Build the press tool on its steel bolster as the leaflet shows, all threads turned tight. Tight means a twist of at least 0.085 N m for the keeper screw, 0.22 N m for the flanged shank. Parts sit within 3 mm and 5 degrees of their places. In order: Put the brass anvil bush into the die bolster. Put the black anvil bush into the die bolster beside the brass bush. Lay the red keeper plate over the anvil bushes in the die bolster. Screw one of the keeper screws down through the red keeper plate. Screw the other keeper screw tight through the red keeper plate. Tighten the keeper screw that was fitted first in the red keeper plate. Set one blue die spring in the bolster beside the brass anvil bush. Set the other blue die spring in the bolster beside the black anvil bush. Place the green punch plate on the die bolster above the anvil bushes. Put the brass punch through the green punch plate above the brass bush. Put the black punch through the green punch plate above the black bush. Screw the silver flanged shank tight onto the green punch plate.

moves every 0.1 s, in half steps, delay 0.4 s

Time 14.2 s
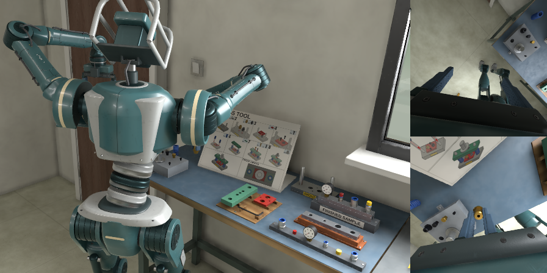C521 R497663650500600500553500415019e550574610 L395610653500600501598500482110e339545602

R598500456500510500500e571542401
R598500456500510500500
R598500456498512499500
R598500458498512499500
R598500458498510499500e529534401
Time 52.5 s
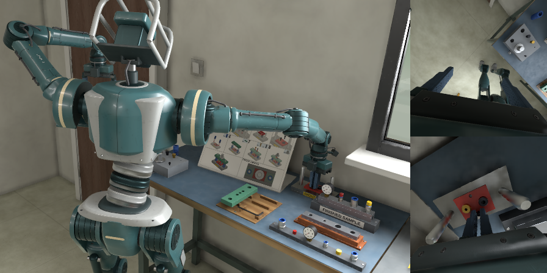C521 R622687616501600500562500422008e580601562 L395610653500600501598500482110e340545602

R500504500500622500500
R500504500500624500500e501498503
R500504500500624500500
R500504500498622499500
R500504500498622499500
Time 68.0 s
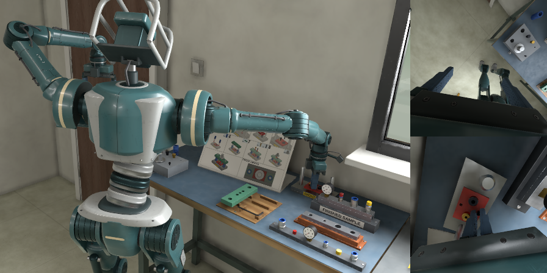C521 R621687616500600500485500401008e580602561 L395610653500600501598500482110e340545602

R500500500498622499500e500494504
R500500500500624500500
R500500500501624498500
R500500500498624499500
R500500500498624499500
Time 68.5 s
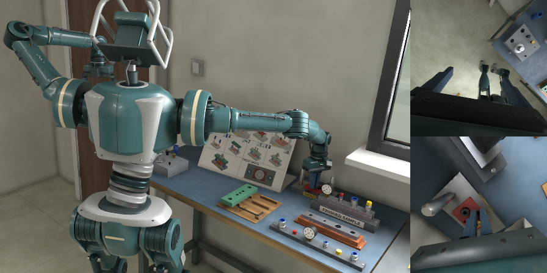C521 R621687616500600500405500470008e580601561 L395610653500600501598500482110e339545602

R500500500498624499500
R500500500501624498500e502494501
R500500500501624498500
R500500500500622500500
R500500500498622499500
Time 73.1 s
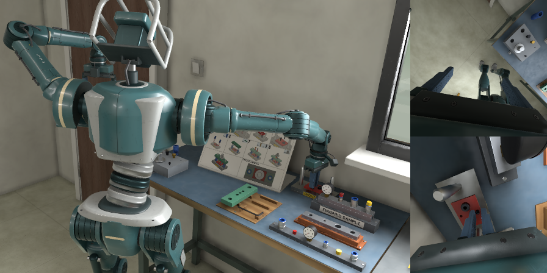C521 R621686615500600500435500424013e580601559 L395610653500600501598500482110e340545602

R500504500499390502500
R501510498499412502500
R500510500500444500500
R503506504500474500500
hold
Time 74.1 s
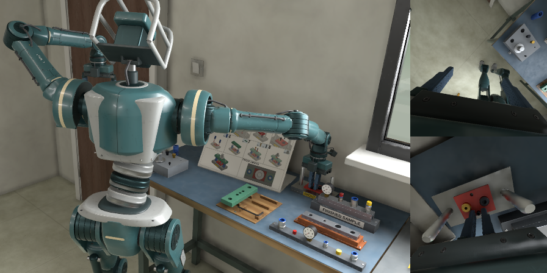C521 R621687615500600499568500427013e580602561 L395610653500600501598500482110e339545602

hold
R500500500502500501496
hold
hold
R500500500500500500497
R500500500498528499500
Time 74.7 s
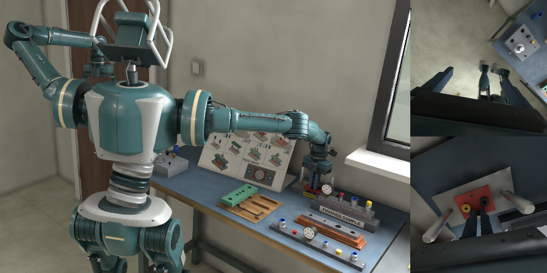C521 R621687616500600500568500427009e580602561 L395610653500600501598500482110e340545602

R500500500498574499500
R500500500501608498500
R500500500501622498500
R500500500500624500500e502496505
R500500500500624500500
R500500500498624499500
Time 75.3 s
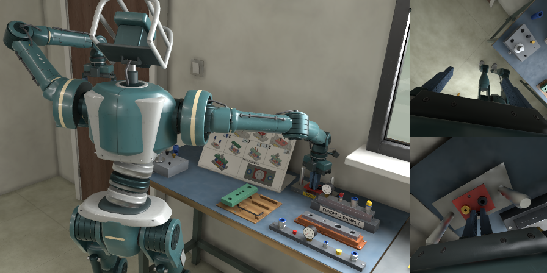C521 R621687616500600500549500413009e580602561 L395610653500600501598500482110e340545602

R500500500498624499500
R500500500500624500500
R500500500501624498500
R500500500498622499500e499496502
R500500500498622499500
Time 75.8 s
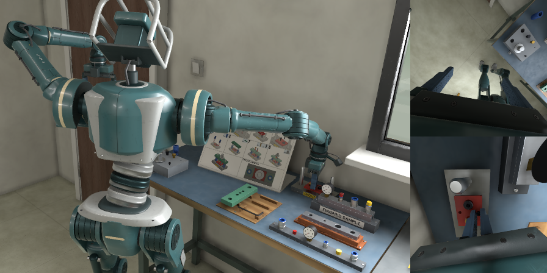C521 R621687616500600500444500417009e580602561 L395610653500600501598500482110e340545602

R500500500500624500500
R500500500501624498500
R500500500499624497500
R500500500498624499500e500492504
R500500500500624500500
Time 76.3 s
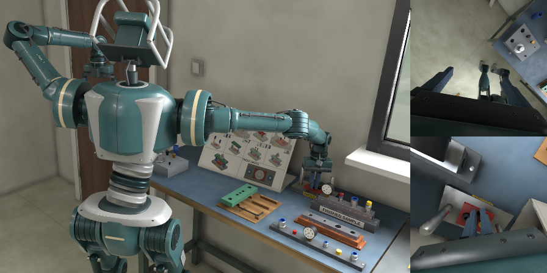C521 R621687615500600499401500514009e580602562 L395610653500600501598500482110e339545602

R500500500500624500500
R500500500498624499500
R500500500498624499500
R500500500498622499500
R500500500500622500500
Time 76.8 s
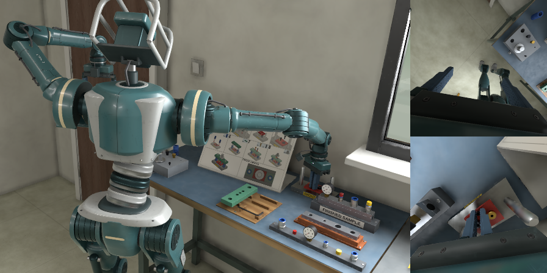C521 R621687616500600500469500595009e580601562 L395610653500600501598500482110e339546602

R500500500500624500500e501494503
R500500500498624499500
R500500500498624499500
R500500500498624499500
R500500500500596500500
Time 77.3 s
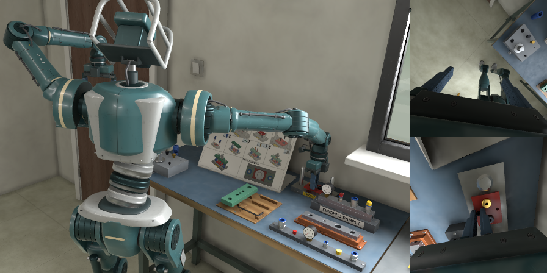C521 R621687616500600500572500570009e580601562 L395610653500600501598500482110e340546602

R500500500500550500500
hold
hold
hold
R500500500500498500504
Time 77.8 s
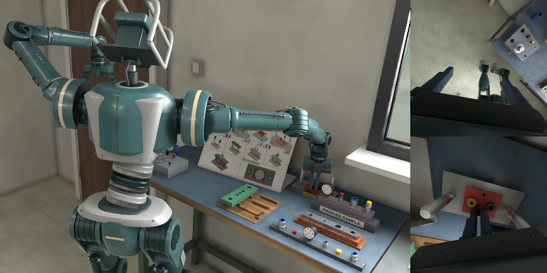C521 R621688616500600500596500472009e580600562 L395610653500600501598500482110e340546602

hold
hold
hold
R500496500500488500500
R500488500500464500500
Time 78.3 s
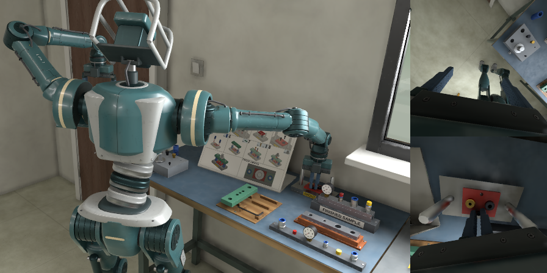C521 R621688616500600500594501467013e580600562 L395610653500600501598500482110e340546602

R500488500500432500500
R501494498500402500500
R500498500500384500500
R500500500500378500500e500496500
R500500500502378501500
R500500500502378501500
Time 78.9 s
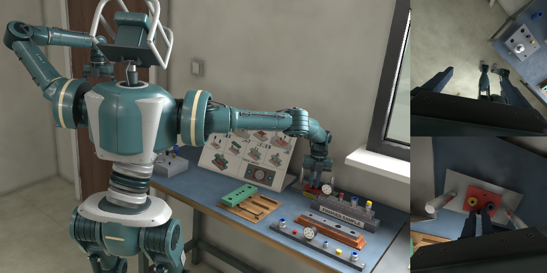C521 R621686616500600500600500492013e580600562 L395610653500600501598500482110e340546602

R499502497500376500500
R498500499500376500500
R498500499500376500500
R500500500500376500500
R500500500500378500500e503496504
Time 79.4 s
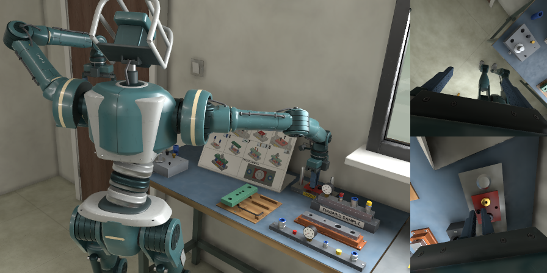C521 R621686615500600500555500584013e580600561 L395610653500600501598500482110e339545602

R500500500499378502500
R499498502501376503500
R498500499501376503500
R501500498502376501500
R500500500500376500500
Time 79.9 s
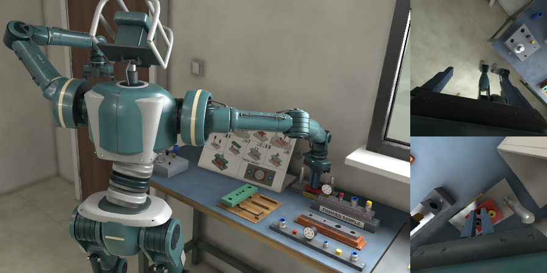C521 R621686615500600500449500586013e580600560 L395610653500600501598500482110e339545602

R500500500500378500500
R498500499502378501500
R499502497502376501500
R500500500500376500500e501496503
R500500500500376500500
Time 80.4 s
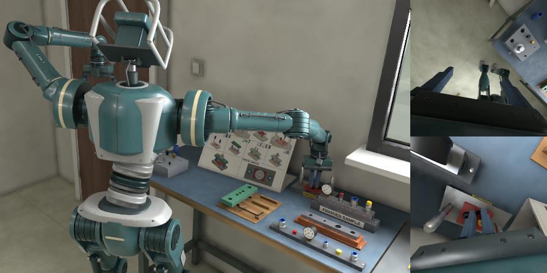C521 R621686615500600500400500492013e580601560 L395610653500600501598500482110e340546602

R499500502502378501500
R499502497499378502500
R500500500499376502500
R500504500500388500500
R500510500500412500500
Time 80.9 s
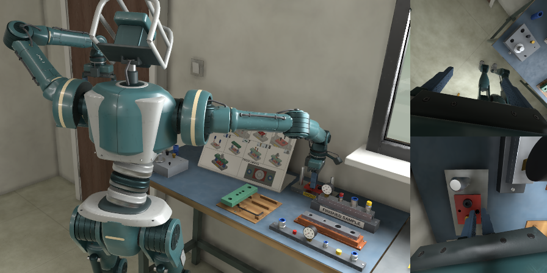C521 R621685615500600500463500407013e580601560 L395610653500600501598500482110e340545602

R502510501500444500500
R503506504500474500500
R503502504
hold
hold
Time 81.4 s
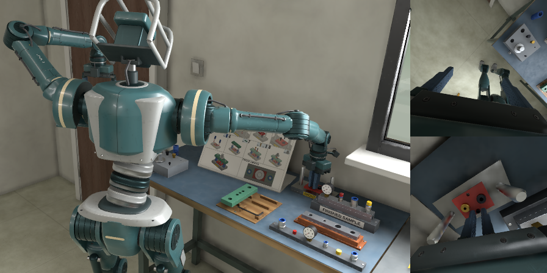C521 R621687615500600500559500419013e580602560 L395610653500600501598500482110e340545602

hold
R500500500500500500495
hold
hold
R500500500500500500497
hold
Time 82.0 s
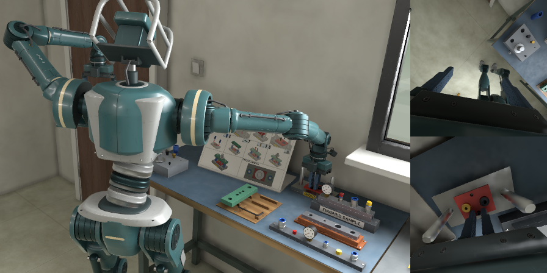C521 R621687616500600500568500426013e580602561 L395610653500600501598500482110e339545602

hold
R500500500500528500497
R500500500500574500500e502496505
R500500500500610500500
R500500500500622500500
R500500500500624500500
R500500500500624500500
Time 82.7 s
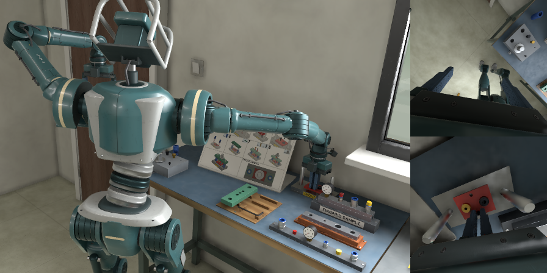C521 R621687615500600500562500422008e580602561 L395610653500600501598500482110e339545602

R500500500498624499500
R500500500498624499500e500494504
R500500500498622499500
R500500500499622497500
R500500500499624497500
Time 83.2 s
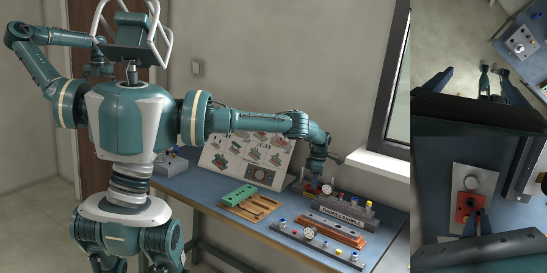C521 R621687616500600500463500407008e580602561 L395610653500600501598500482110e340546602

R500500500500624500500
R500500500500624500500
R500500500500624500500e501496503
R500500500498624499500
R500500500498624499500
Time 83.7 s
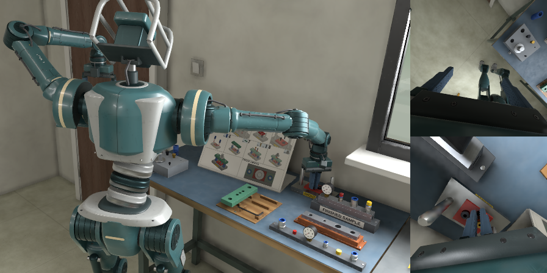C521 R621688616500600500400500492008e580601562 L395610653500600501598500482110e340545602

R498500499499624497500
R498500499501624498500
R498500499500622500500e501494503
R500500500500622500500
R500500500498624499500
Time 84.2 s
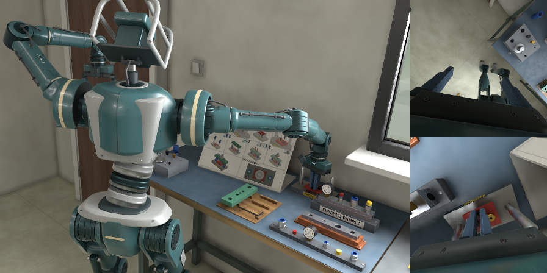C521 R621688616500600500450500586008e580601562 L395610653500600501598500482110e339546602

R500500500500624500500
R500500500500624500500
R500500500500624500500
R500500500498624499500
R500500500498624499500e501494507
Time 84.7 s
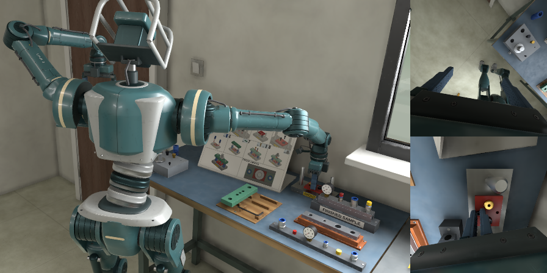C521 R621688615500600500555500583008e580600562 L395610653500600501598500482110e340545602

R500500500500596500500
R500500500500548500500
R500500500500514500500
hold
hold
